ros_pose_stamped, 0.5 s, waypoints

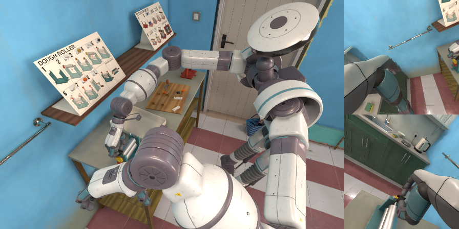R 804 172 973, 0 1 -100, 42 91 1, 6, tips 24 38 133, 27 73 136, 8 55 79. L 656 565 1295, 0 0 -100, -100 0 0, 119, tips 21 14 152, 30 -130 154, 6 -130 154. Base. Camera 516 785 1796, 1 -75 -67, -100 -1 0
right_pose: {position: {x: 0.8042, y: 0.1717, z: 0.9734}, orientation: {x: -0.217, y: -0.976, z: -0.004, w: 0.002}}
right_gripper: {position: 0.0058}
right_thumb: {thumb_x: 0.0241, thumb_y: 0.0375, thumb_z: 0.1334}
right_index: {index_x: 0.0268, index_y: 0.0726, index_z: 0.1358}
right_middle: {middle_x: 0.0085, middle_y: 0.0548, middle_z: 0.0790}
left_pose: {position: {x: 0.6563, y: 0.5649, z: 1.2948}, orientation: {x: 0.707, y: -0.707, z: 0.000, w: 0.000}}
left_gripper: {position: 0.1190}
left_thumb: {thumb_x: 0.0214, thumb_y: 0.0135, thumb_z: 0.1519}
left_index: {index_x: 0.0299, index_y: -0.1296, index_z: 0.1536}
left_middle: {middle_x: 0.0058, middle_y: -0.1301, middle_z: 0.1545}
base: {forward: 0.0000, left: 0.0000, turn_left: 0.000}

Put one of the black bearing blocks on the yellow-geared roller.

right_pose: {position: {x: 0.8043, y: 0.1708, z: 0.9689}, orientation: {x: -0.213, y: -0.977, z: -0.001, w: 0.000}}
right_gripper: {position: 0.0000}
right_thumb: {thumb_x: 0.0251, thumb_y: 0.0454, thumb_z: 0.1303}
right_index: {index_x: 0.0278, index_y: 0.0657, index_z: 0.1326}
right_middle: {middle_x: 0.0085, middle_y: 0.0540, middle_z: 0.0793}
left_pose: {position: {x: 0.6564, y: 0.5649, z: 1.2950}, orientation: {x: 0.707, y: -0.707, z: 0.001, w: 0.001}}
base: {forward: 0.0000, left: -0.0001, turn_left: 0.000}
